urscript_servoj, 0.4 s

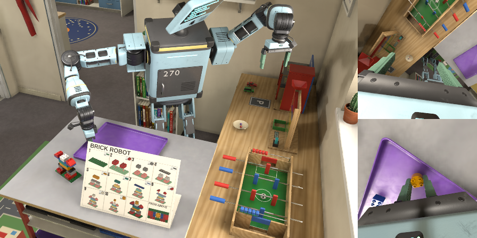R joints 90 94 -107 107 -100 58 95, 291 -544 30, -1 0 -100, -98 -19 1, 30. L joints -11 143 39 76 134 -98 20, 474 353 512, 0 0 -100, 0 -100 0, 110. Torso joints 478. Base. Camera 1686 -427 1175, -78 21 -59, 24 97 3
servoj([1.5640, 1.6350, -1.8693, 1.8669, -1.7427, 1.0135, 1.6614]) # right
rq_move(186) # right
servoj([-0.1943, 2.4940, 0.6824, 1.3270, 2.3452, -1.7190, 0.3540]) # left
rq_move(0) # left
set_torso([0.478])
set_base([0.000, 0.000, 0.0000])

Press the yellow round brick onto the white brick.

servoj([1.6314, 1.6551, -1.7353, 1.8263, -1.6537, 1.1988, 1.8084]) # right
rq_move(255) # right
servoj([-0.1959, 2.4954, 0.6826, 1.3252, 2.3454, -1.7189, 0.3536]) # left
set_base([0.000, 0.000, -0.0002])
